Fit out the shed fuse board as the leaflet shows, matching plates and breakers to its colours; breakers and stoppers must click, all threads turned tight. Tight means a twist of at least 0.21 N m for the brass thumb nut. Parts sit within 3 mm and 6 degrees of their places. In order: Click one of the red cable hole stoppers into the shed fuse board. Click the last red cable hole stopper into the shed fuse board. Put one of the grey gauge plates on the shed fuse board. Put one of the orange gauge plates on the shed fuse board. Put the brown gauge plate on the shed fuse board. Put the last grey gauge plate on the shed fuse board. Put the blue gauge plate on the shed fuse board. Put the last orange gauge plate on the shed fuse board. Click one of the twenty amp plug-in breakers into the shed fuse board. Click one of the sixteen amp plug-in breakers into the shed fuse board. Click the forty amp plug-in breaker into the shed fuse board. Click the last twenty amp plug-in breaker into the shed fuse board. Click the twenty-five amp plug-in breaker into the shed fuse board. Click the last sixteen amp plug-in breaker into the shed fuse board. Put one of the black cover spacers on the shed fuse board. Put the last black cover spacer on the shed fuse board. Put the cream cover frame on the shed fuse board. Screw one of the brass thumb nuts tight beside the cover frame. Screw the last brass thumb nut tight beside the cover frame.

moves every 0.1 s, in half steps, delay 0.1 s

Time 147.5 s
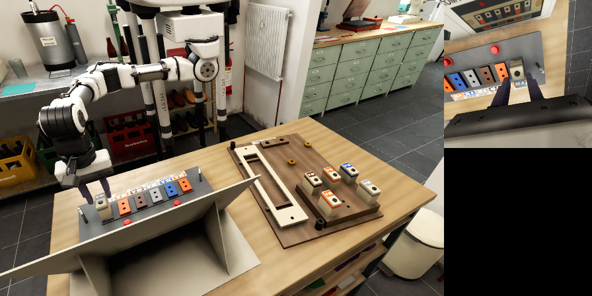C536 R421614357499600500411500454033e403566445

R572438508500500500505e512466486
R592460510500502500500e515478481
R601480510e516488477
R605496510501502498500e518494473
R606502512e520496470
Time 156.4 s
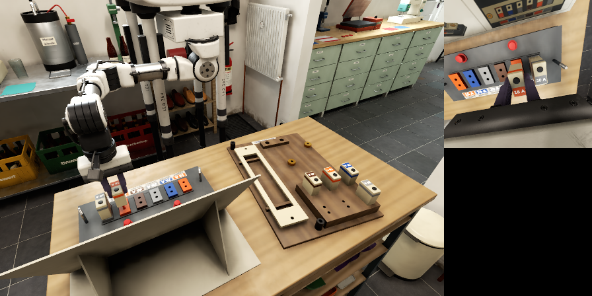C536 R430621362499600501411500454025e401571447

R500530500
R500524500
R500520500e499504502
R500520500
R500526500
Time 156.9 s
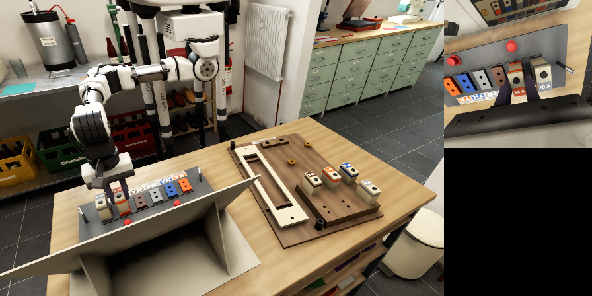C536 R430625362499600500411500454025e401573447

R500532500
R500534500
hold
R500518500
R500504500
R500498500
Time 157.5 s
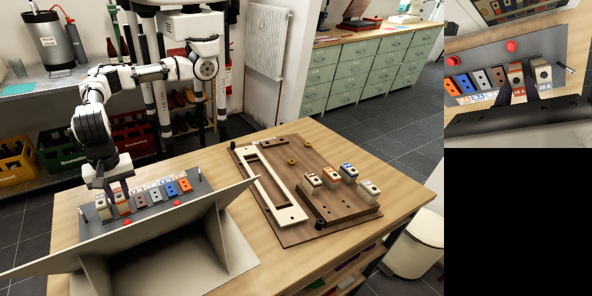C536 R430625362499600500411499454025e401573447

R500494500
R500492500
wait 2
R500496500501498498510
R500498500501498498508
R500500500
hold
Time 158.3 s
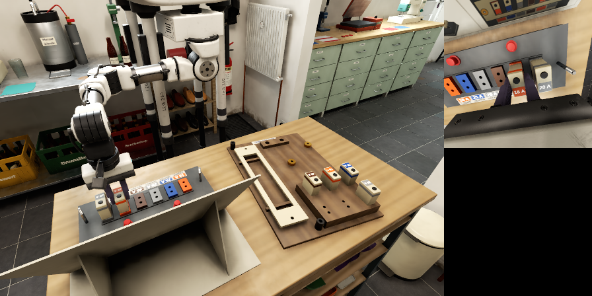C536 R430625362499600500411500454025e401573448

hold
hold
R502500501500500500500
hold
R500500500
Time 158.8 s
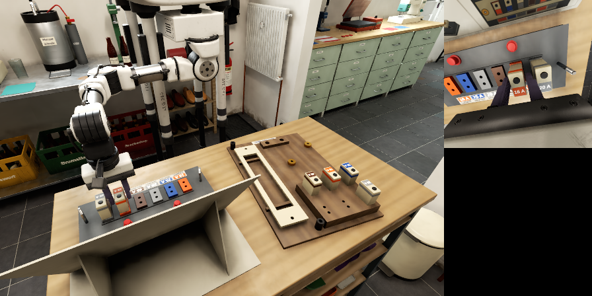C536 R430625362500600500411500454033e401573448

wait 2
R500480500
R500456500e501472498
R502434501e504458497
R511424501e507458495
R543438504500502500500e511470488
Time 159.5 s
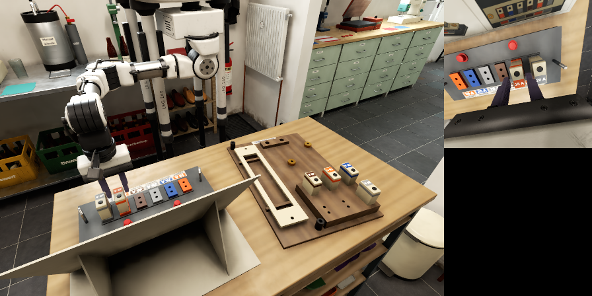C536 R430617362500600500411500454033e401568447

R575456507500502500505e513476480
R595482513500504500500e516486474
R602498512e520494470
R604502512501504498500e524498463
R605500510501504498500e527496460
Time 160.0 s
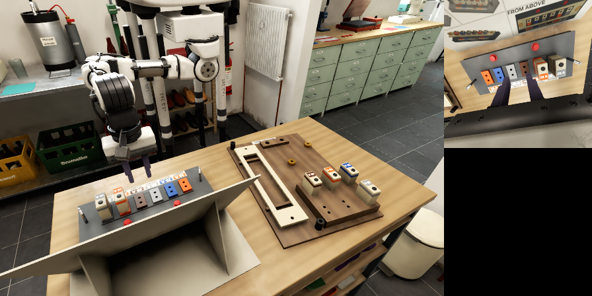C536 R450607365500600500410500456033e405563442

R604502512500504500500e531494458
R604504513500504500500e535496455
R604502512500504500500e538494452
R604504512501504498500e544496451
R604504512501504498500e548496451
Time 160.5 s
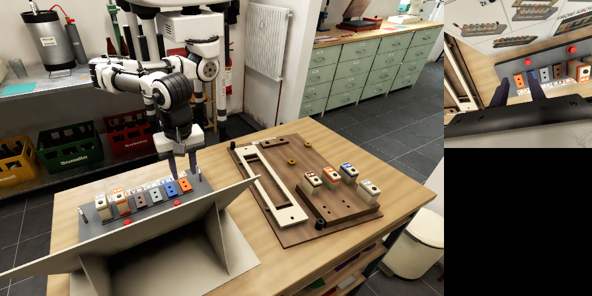C536 R478608368499600500409499460038e414561430

R604504512500504500500e553494451
R604502512500504500500e557492451
R604502513e563494452
R604502513501504498500e567496454
R604502512e570496456
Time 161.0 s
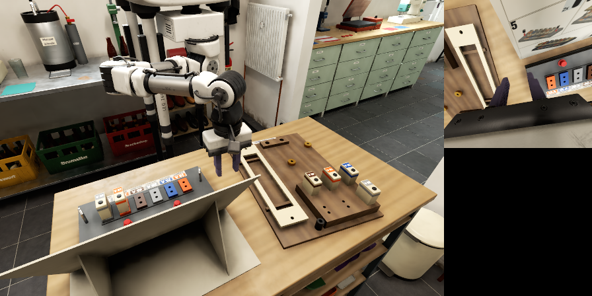C536 R506609371499600500407500463038e429559417

R604502512498504499500e576494458
R604504512498504499500e579496460
R604504512500504500500e584498465
R604502512500504500500e588498469
R605502514500504500500e588498474
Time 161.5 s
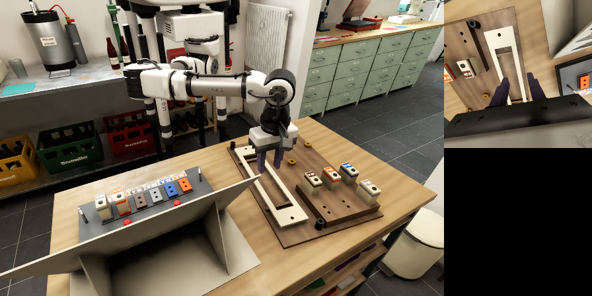C536 R535609374500600500406500467038e450558406

R604502513e590498479
R602508512498504499500e590502484
R596516511e585508488
R566528507501502498500e558512492
R532538503
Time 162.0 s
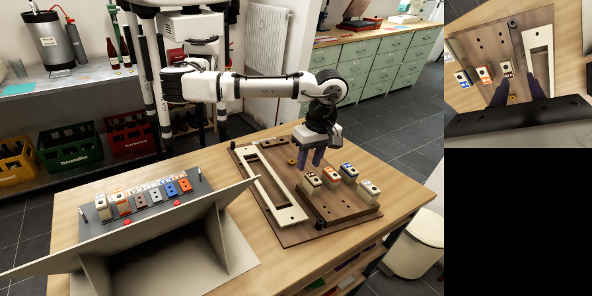C536 R562611378499600500405499470038e475558400

R512526499
R502510501498500499500
hold
hold
hold
